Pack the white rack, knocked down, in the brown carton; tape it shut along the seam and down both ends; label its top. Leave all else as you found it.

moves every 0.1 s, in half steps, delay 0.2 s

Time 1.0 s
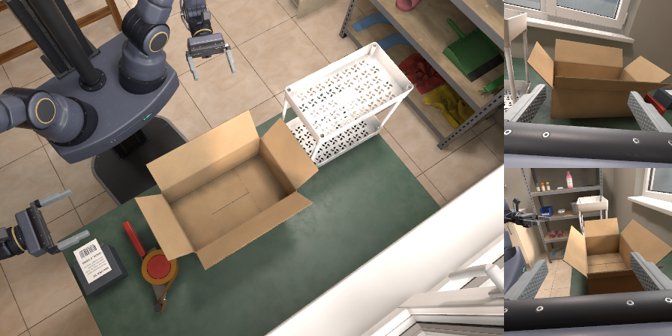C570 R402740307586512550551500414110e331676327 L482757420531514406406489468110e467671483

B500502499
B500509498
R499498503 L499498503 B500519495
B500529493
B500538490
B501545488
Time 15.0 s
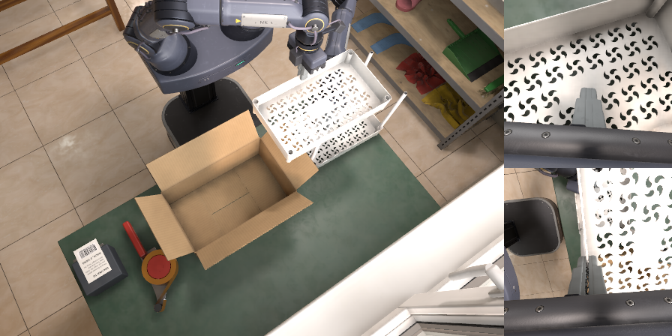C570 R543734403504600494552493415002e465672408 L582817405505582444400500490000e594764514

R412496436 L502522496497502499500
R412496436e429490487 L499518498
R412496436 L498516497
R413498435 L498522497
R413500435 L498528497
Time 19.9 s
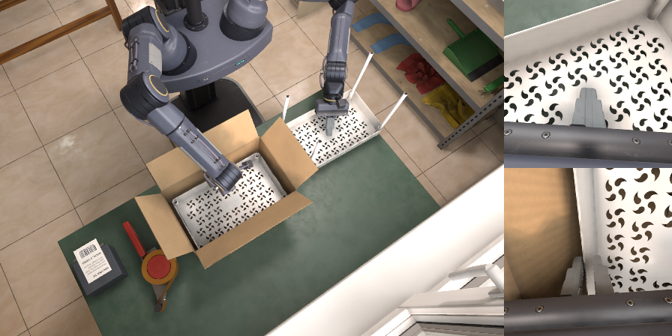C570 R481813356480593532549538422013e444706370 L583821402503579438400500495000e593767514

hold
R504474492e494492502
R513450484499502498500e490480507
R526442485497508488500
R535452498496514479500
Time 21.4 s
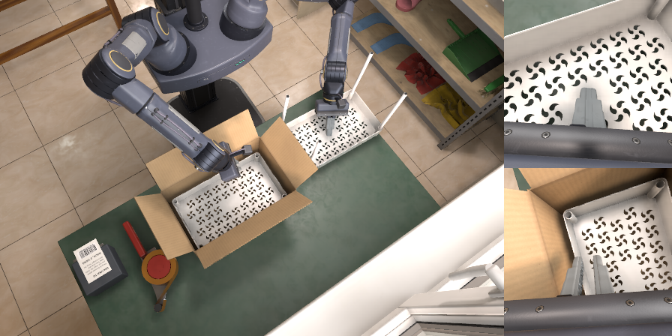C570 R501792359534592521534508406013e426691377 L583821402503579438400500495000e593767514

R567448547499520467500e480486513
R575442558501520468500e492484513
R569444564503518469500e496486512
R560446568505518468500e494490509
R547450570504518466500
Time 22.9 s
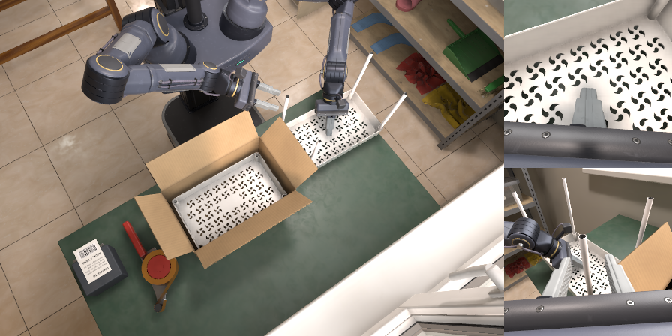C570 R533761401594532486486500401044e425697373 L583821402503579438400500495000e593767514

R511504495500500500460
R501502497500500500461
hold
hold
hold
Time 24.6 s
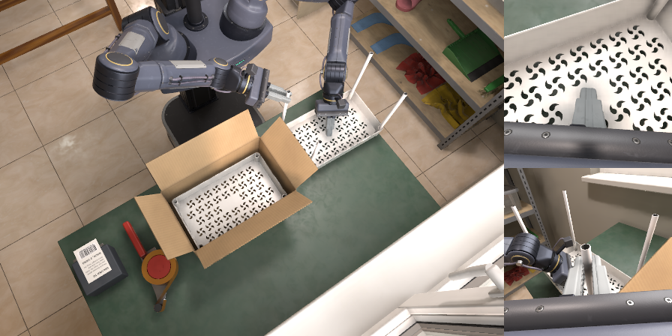C570 R540755401594531485484500401010e430693376 L583821401503578438400500495000e593768514

R500470500
hold
hold
hold
hold
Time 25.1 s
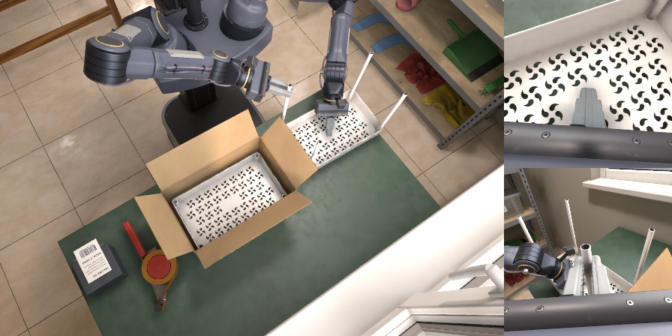C570 R540748401594531485485500401010e427686381 L583821401503578438400500495000e593768514

hold
R499502496
hold
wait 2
R506458498501490509500
R513416498499482517500
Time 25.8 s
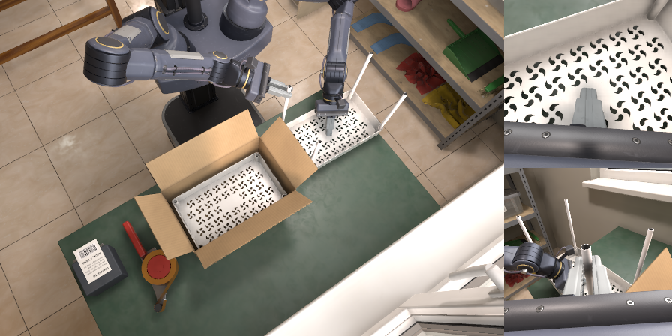C570 R540748400594531485484500401010e426686380 L583821401503578438400500495000e593768514

R514394500499478520500
R513398498500478522500
R509406489501476523500
R498426479501476526500e504464560
R482462462498478530500e508486523
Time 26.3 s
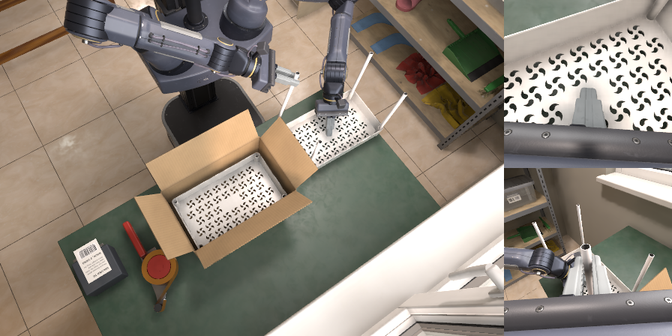C570 R542729400590544498499499400010e420668401 L583821401503578438400500495000e593768514

R466498446496482534500e511500498
R457532435494484535500
R448552426494486535500
R448564426494486535500
R450570425492486534500
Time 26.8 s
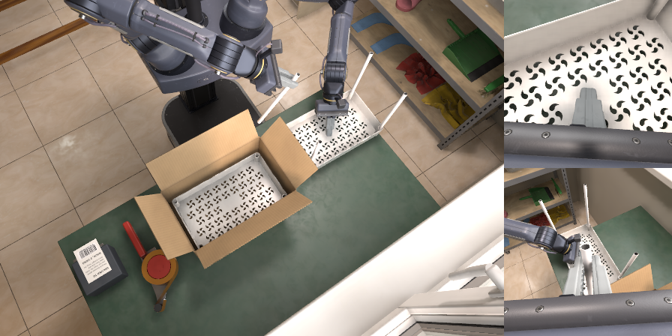C570 R537721389573567512518498402010e422664407 L583821401503578438400500495000e593768514

R457578428490486536500
R461584427489486534500
R470588433488486532500
R474594433486486533500
R479596437486486533500
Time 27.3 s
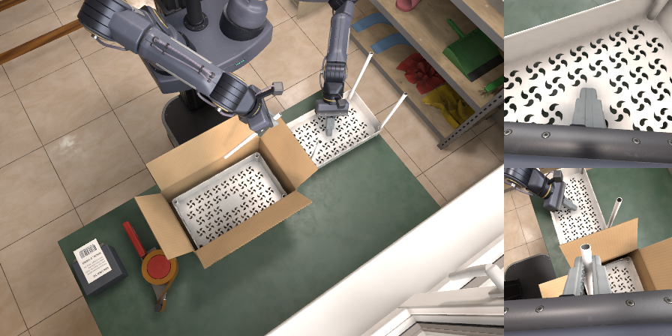C570 R524740370548587514531499405010e430670397 L583821401503578438400500495000e593767514

R482594437487486531500e557546459
R483592439486486529500e557550462
R482596437484486530500
R484596441486486529500
R487596444487486528500
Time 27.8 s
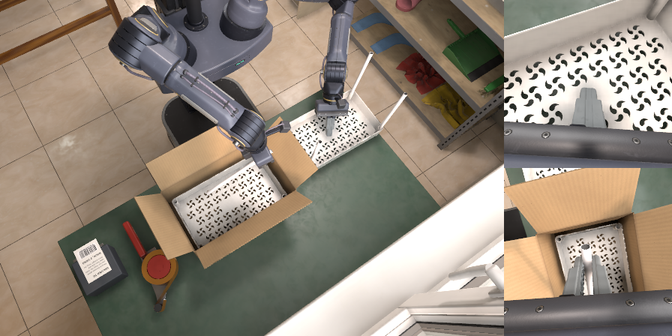C570 R519765352519598507543498410010e445681387 L583821401503578438400500495000e593767514

R490600456490490521500
R492604469493492514500
R493606483496496508500
R497606492e523560477
R499594498498500501500e517556479
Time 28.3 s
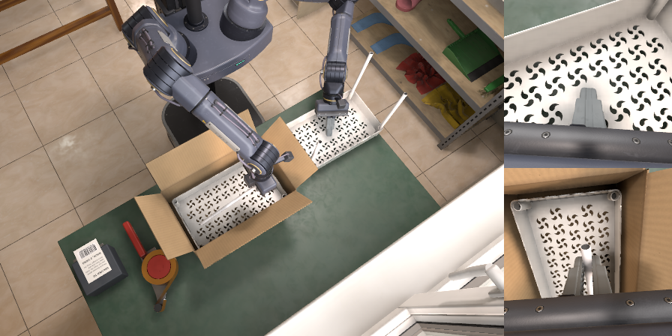C570 R516791340497600499553500415010e460697380 L583821401503578438400500495000e593767514

R500576500
R500552500
R501544502
R500538500
R498534501501500497510
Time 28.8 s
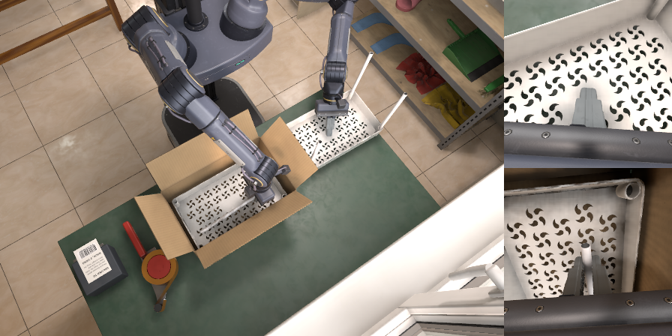C570 R515813339495600497554500416010e466710376 L583821401503578438400500495000e593767514

R500522500501500497509
R500510500
hold
hold
hold
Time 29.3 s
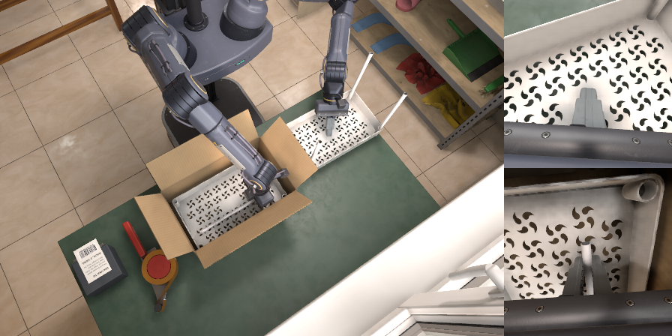C570 R515821339495600497554500416017e467714375 L583821401503578438400500495000e593767514

hold
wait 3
R499498503
hold
hold
hold
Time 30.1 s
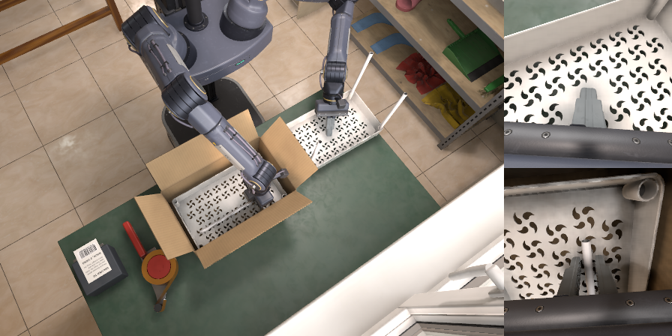C570 R515821339496600497554500416019e467714375 L583821401503578438400500495000e593767514

R498468501
R494440506502502499500
R476440528504508492500
R455458552507514486525
R457468562510520479500
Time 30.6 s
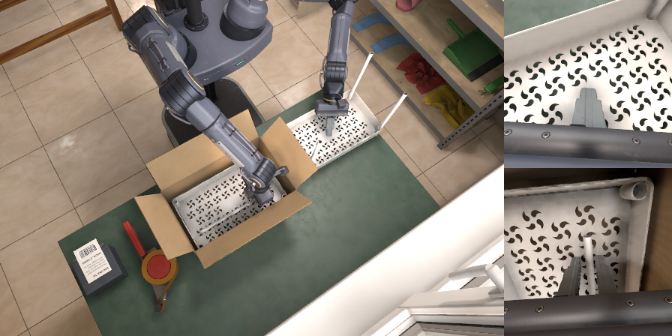C570 R515814340496600497553500415019e465709376 L583821401503578438400500495000e593767514

R478466560512522475500e425450502
R510456544512520471500
R538444528511518469500
R562434517511518469500
R572428510509516467500
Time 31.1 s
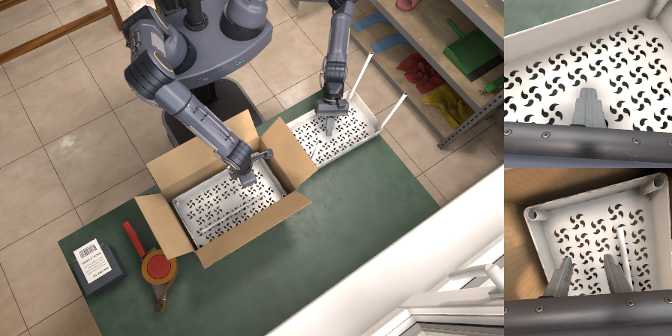C570 R509803353516599505538498408044e448694377 L583821401503578438400500495000e593767514

R577426507508516466500
R577426507509516467500
R578424506509518467500
R577424507507518467500
R572428507507516467500
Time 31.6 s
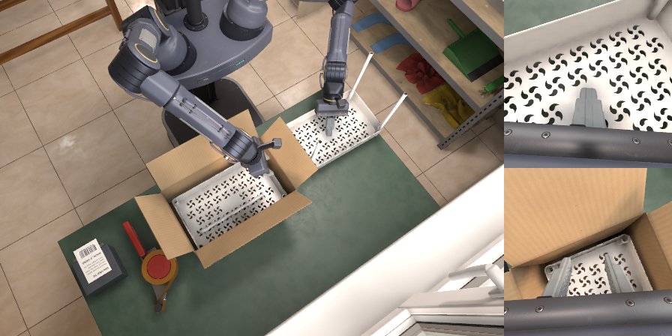C570 R527785357545589508523497403044e441689379 L583821401503578438400500495000e593767514

R565434507507516467500
R555446507504518466500
R544456512502520467500
R531470513501518468500
R523478516499518467500
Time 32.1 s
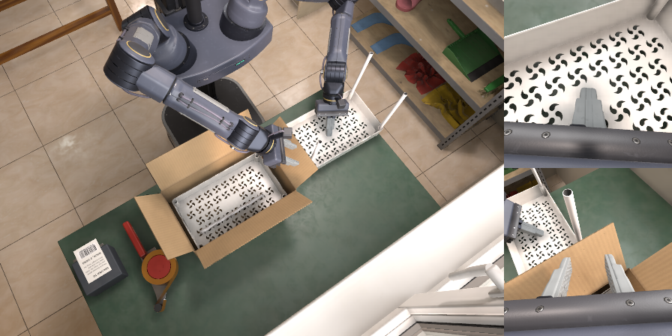C570 R545767359571571503506498400044e438688379 L583821401503578438400500495000e593767514

R514488517498520468500
R507492517498520468500
R507492517498520468500e478546471
R512494514496520469500
R527500508497514478500
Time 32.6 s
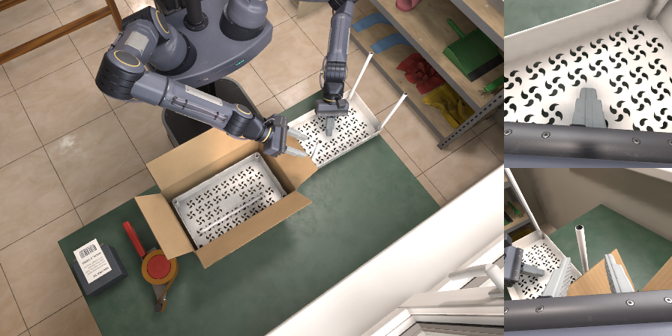C570 R550761363587547489488498401044e432694375 L583821401503578438400500495000e593767514

R541510497498508487500
R551514490500504493500
R547516491501502497460
R530510494500500500460
R511504498500500500460
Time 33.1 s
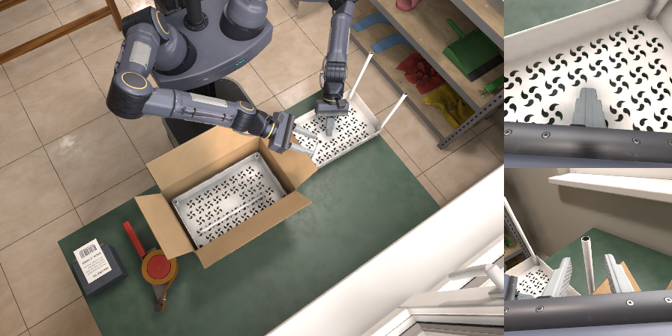C570 R558762364592531478477500403044e437705369 L583821401503578438400500495000e593767514

hold
R499500498
R500500500500500500466
hold
R500500500
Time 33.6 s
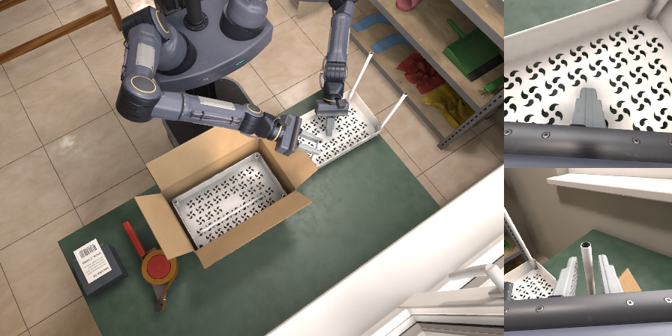C570 R562763363592531478476500403020e440707369 L583821401503578438400500495000e593767514

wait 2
R500492500
R500482500
R501474502
R498476501
R500480500
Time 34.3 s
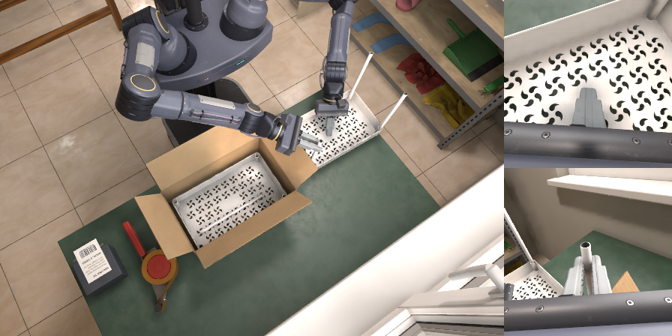C570 R562761363592531477476500403010e440706369 L583821401503578438400500495000e593767514

R500478500
R500478500
R499474498
R499464498
R500458500
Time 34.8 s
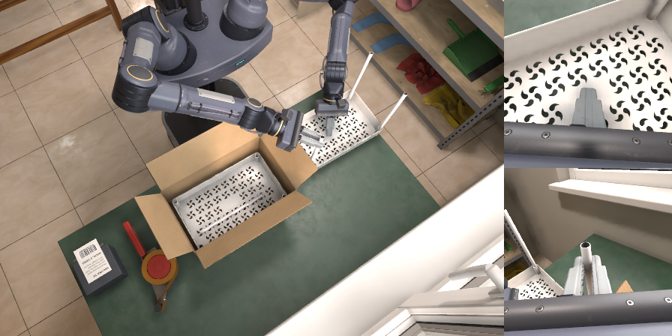C570 R562755364592531478476500403010e439701372 L583821401503578438400500495000e593767514

R500470500
hold
hold
hold
hold
R517460511500492507500
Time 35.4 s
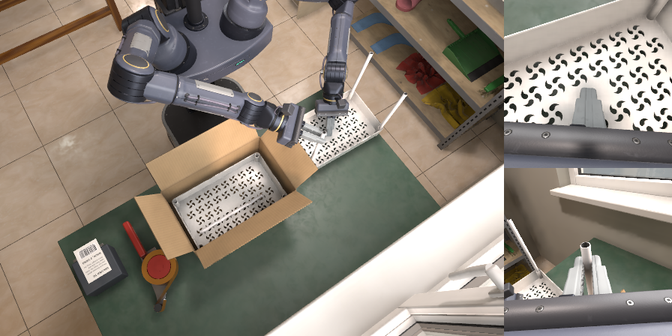C570 R562748363592531478476500403010e438695375 L583821401503578438400500495000e593767514

R532420522501486512500
R539394529502482513500
R536398529502482513500
R536396529500482514500e533438574
R533400528501484516500e535454563
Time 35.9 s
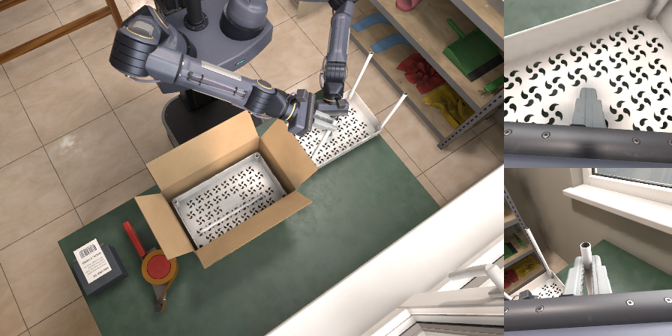C570 R567735367592537486485500401010e442683384 L583821401503578438400500495000e593767514

R520410523502482521500e531468549
R500430514501480526500
R467474501499482532500
R438520486500488536500
R418556475499490534500
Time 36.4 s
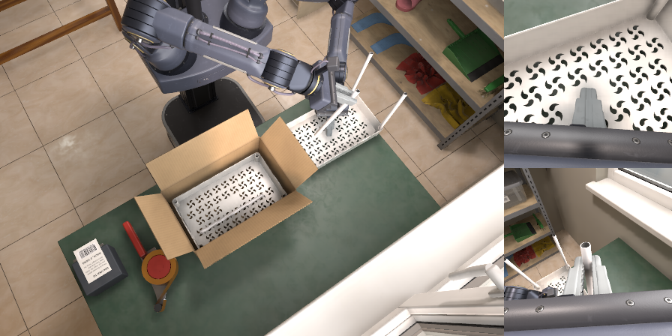C570 R573710374584555502503499400010e450672399 L583821401503578438400500495000e593767514

R414572468498490533500
R416582467496490534500
R420588467494488535500
R427590467492486534500
R432592466491484533500
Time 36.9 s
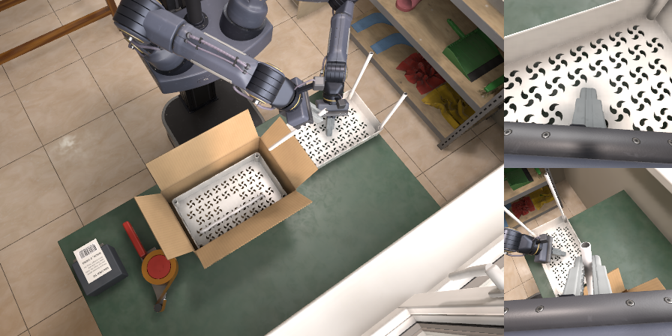C570 R552726367562578507513499401010e447671399 L583821401503578438400500495000e593767514

R435596467489482531500
R438596465489480531500e514526474
R438596465488480532500
R440594463489480531500
R438596465491480533500
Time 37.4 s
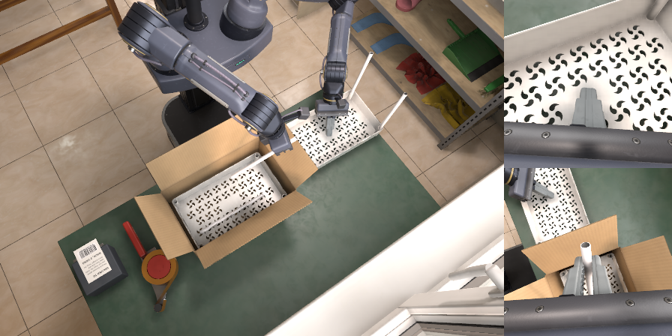C570 R534751358536593507530496405010e449675394 L583821401503578438400500495000e593767514

R438594465488480532500
R440596463488480532500
R443596466490482528500
R452602472492486524500
R468602481492490517500e529548476
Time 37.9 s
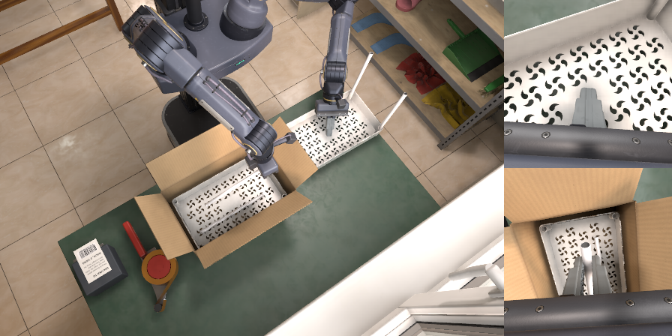C570 R520774349510599502546497411010e456683389 L583821401503578438400500495000e593767514

R481610489495494511500
R491608494
R496598498
R500580500
R500558500
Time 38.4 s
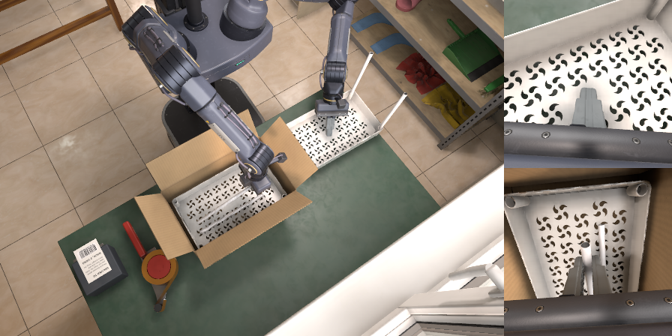C570 R512805344496600497553500415010e464696382 L583821401503578438400500495000e593767514

R501544502
R498538501
R500534500502500499510
R500524500502500499509
hold
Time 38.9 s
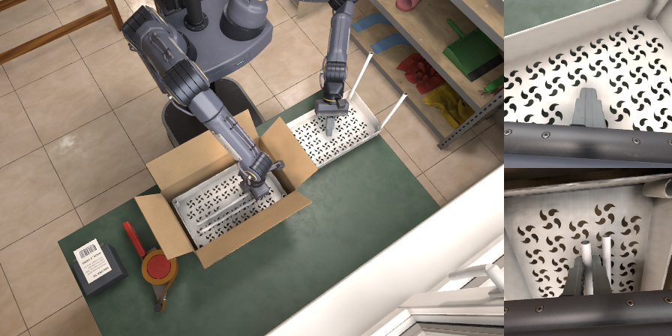C570 R512818344495600497553500415010e469705380 L583821401503578438400500495000e593767514

hold
hold
hold
hold
hold
R500468500
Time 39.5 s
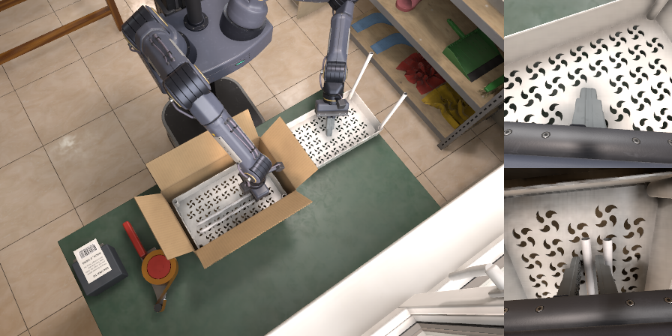C570 R512820344496600497553500415019e469708379 L583821401503578438400500495000e593767514

R499434503500498500500
R501412512502494496500
R499408524506492491500e455438511
R502402535508490487500e441436513
R507400543512488485525
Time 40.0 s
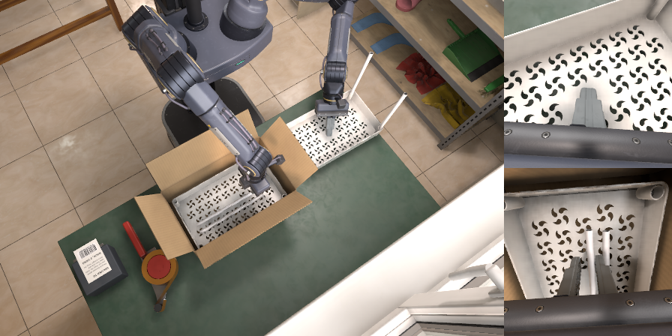C570 R512809345497600498555500416019e466700381 L583821401503578438400500495000e593767514

R521406553516488480500
R537414559519492478500
R553424565521496474500
R567432568524498472500
R573440569524498472500
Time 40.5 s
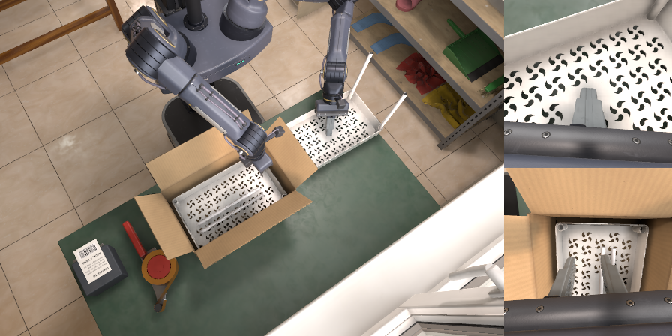C570 R516784358512599509562500422033e452685385 L583821401503578438400500495000e593768514

R575444570523500470500
R578444570525502469500e489506491
R578442570525502469500e493512486
R576442567523500470500
R574444568524500472500
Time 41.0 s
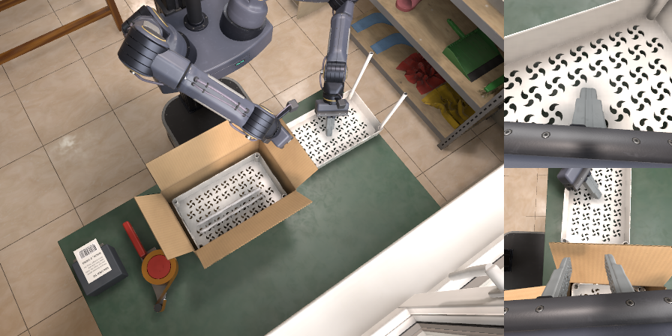C570 R537766379540586532563500422044e447683385 L583821401503578438400500495000e593768514

R579444572526500471500
R579450572523498470500
R582460573523496473500
R582472573522494476500
R585490573520490479500
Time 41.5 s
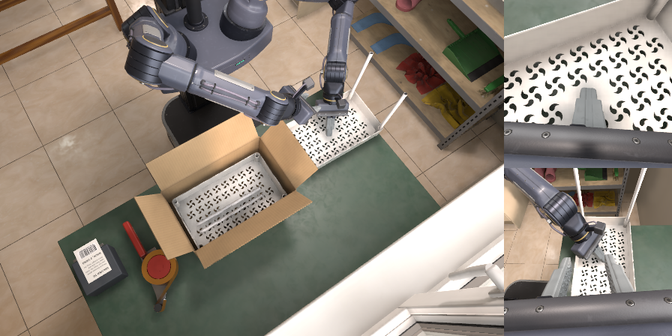C570 R556753395558567547563500422044e450687382 L583821401503578438400500495000e593767514

R584504572517488482500e569566488
R582516573514484486500e576574495
R581522571513484487500
R579526568513484487500
R580526569513484487500
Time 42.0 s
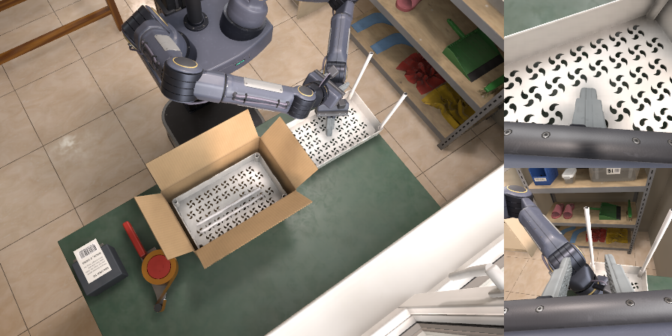C570 R578751415562547563571501429044e466702380 L583821401503578438400500495000e593767514

R577526569511484488500
R572524568509486489500
R554522555507492493500
R540518545
R531514539
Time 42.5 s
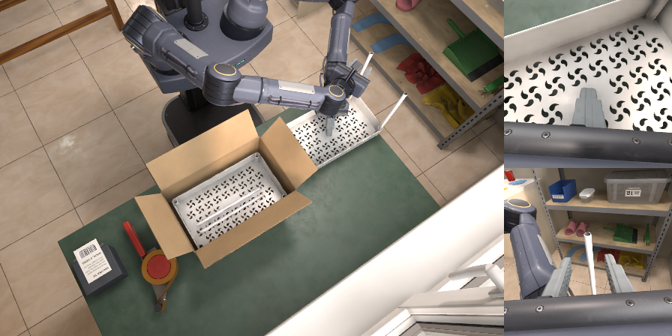C570 R600758435555532577581500441044e489722390 L583821401503578438400500495000e593767514

R527514537500500500460
R516510523500500500460
R504502507500500500460
R499498498502500499460
hold
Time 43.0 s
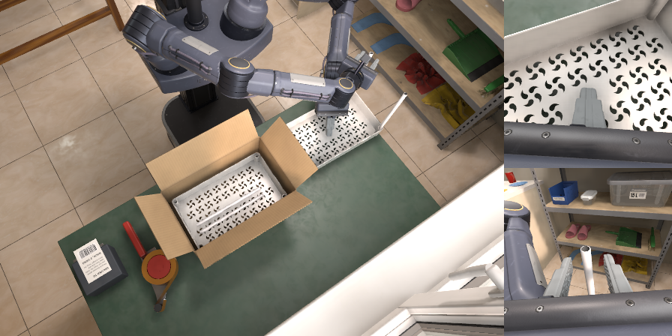C570 R607762444555531578582500442041e498728399 L583821401503578438400500495000e593767514

R499500498
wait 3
R499492498
R499482498
R499474498
R499464498
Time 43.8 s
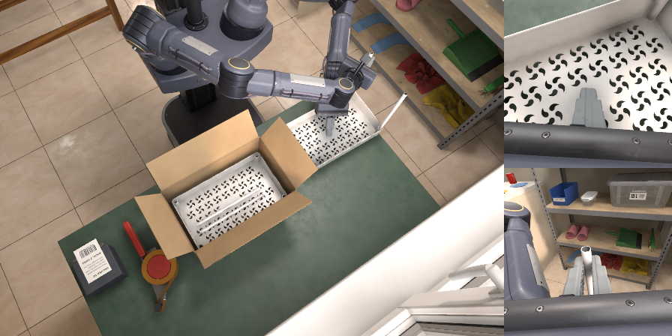C570 R607762444555531578582500442010e498728399 L583821401503578438400500495000e593767514

R497478499498500501500
R500478500
R498478501
R497476499
R499464498
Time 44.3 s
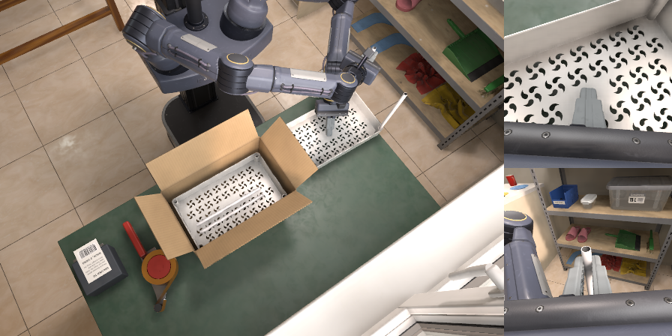C570 R607755444555531577581500442010e498724399 L583821401503578438400500495000e593767514

R499456498
R499470498
hold
R497498499
hold
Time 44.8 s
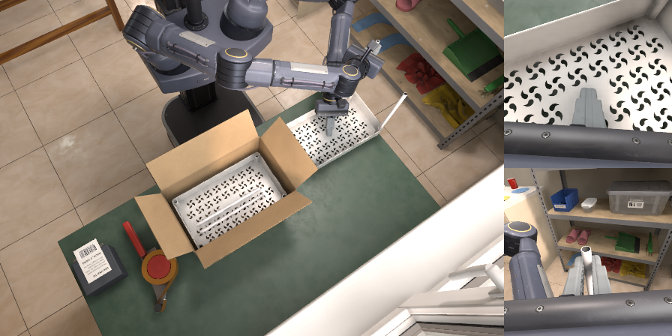C570 R607747444555531577581500442010e497719400 L583821401503578438400500495000e593767514

hold
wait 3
R499502498
hold
hold
hold
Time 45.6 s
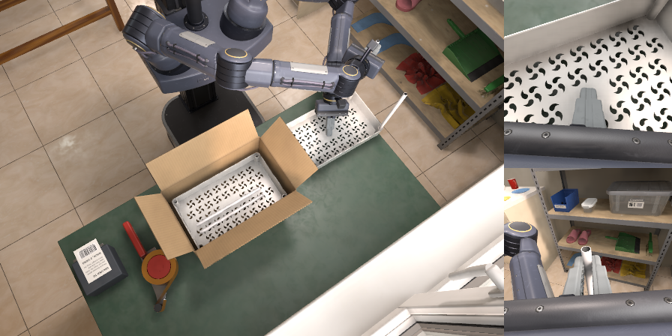C570 R607747444555531577581500442010e497719400 L583821401503578438400500495000e593767514

R498462472494510506500
R498424443487520513500
R498406432482526517500
R498408432482526517500
R489414430481524518500
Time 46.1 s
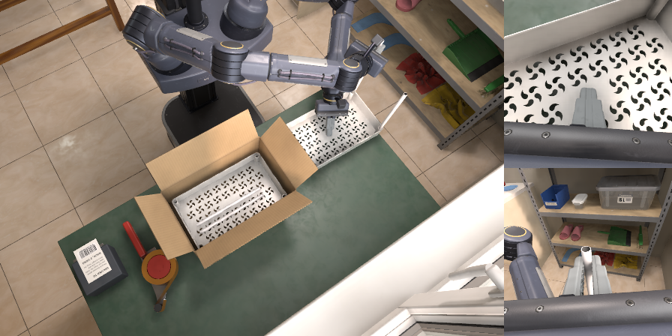C570 R607740438559537572577501436010e495712400 L583821401503578438400500495000e593767514

R474422426477520520500
R452446431475514524500e478454514
R431466433474510527500
R413490438474504527500
R400508444473498528500
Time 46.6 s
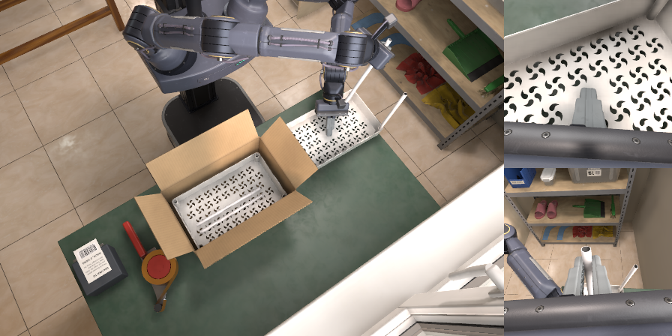C570 R602719420562560550563500423010e490695406 L583821401503578438400500495000e593767514

R392520447474496529500
R391522448475494531500
R389522449475494531500
R392520450472492531500
R391520448472494531500
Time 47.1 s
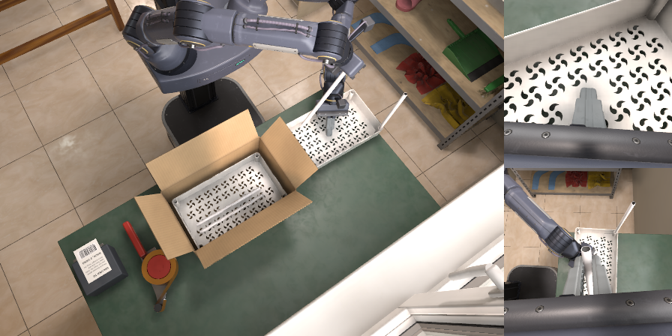C570 R577721405544584533563497423010e475681404 L583821401503578438400500495000e593767514

R391520448474494529500
R392520450474494529500
R391518448475494531500e456476506
R390516446475494531500
R392516447474494529500
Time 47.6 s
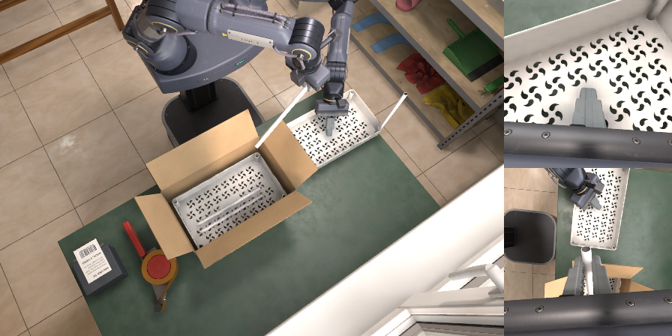C570 R545726390516598510569496427010e462671406 L583821401503578438400500495000e593767514

R390518446472494531500
R395520447476494528500
R403532445479498526500
R415550441483500521500
R441572443491506511500
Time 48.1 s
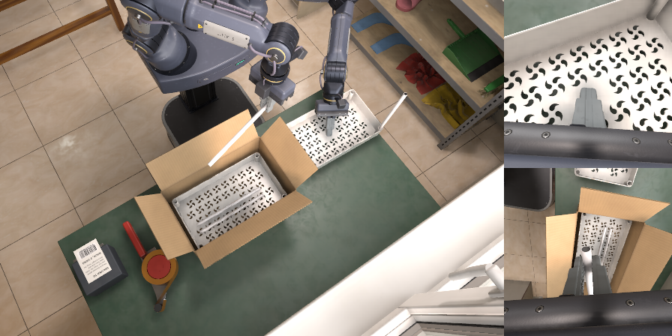C570 R519730378492599489573498431010e450665409 L583821401503578438400500495000e593767514

R466588448498510501500
R488600453504514495500e513528458
R500606457508514490500
R507606460511514488500
R507606460510516486500
